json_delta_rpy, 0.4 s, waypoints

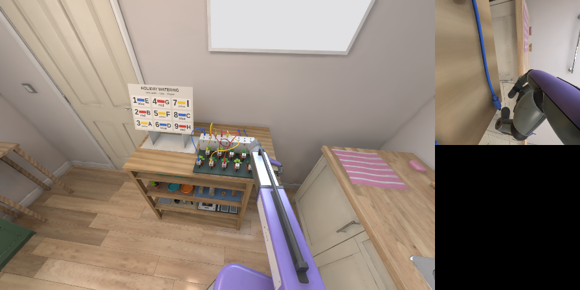R 645 31 931, -61 -31 -73, 43 -90 3, 7, tips 17 30 104, 18 66 105, 6 36 86, -9 31 78, -18 32 70. Base. Head 18 43. Camera 36 198 1686, 70 23 -68, 31 -95 0

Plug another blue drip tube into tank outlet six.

{"arm": {"position": {"x": 0.0, "y": -0.2, "z": -27.4}, "rotation": {"roll": 0.1, "pitch": -0.1, "yaw": 0.1}, "grip": 0.08, "thumb": {"thumb_x": 0.0, "thumb_y": 0.0, "thumb_z": -0.2}, "index": {"index_x": -0.1, "index_y": -0.3, "index_z": 0.0}, "middle": {"middle_x": 0.0, "middle_y": 0.1, "middle_z": 0.2}, "ring": {"ring_x": -0.4, "ring_y": -0.9, "ring_z": -1.1}, "little": {"little_x": 0.3, "little_y": 0.2, "little_z": -0.4}}, "base": {"forward": 0.1, "left": -0.2, "turn_left": 0.0}}
